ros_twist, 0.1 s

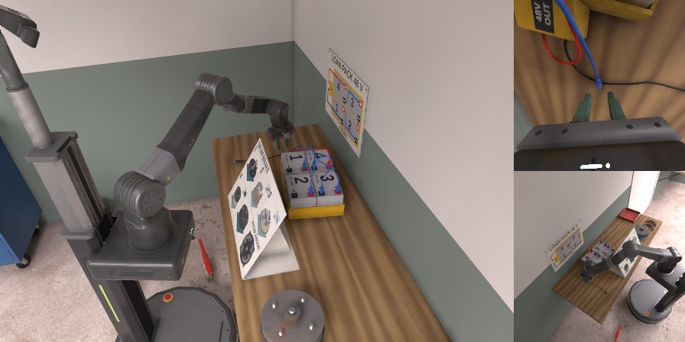R 487 613 46, 5 24 -97, -90 -41 -15, 30. Base. Camera 525 -834 1013, -9 79 -61, 100 7 -6

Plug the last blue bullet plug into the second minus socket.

twist: {linear: {x: 0.008, y: -0.006, z: -0.022}, angular: {x: 0.03, y: -0.02, z: 0.00}}
gripper: {position: 0.030}
cmd_vel: {linear: {x: 0.000, y: 0.000}, angular: {z: 0.00}}
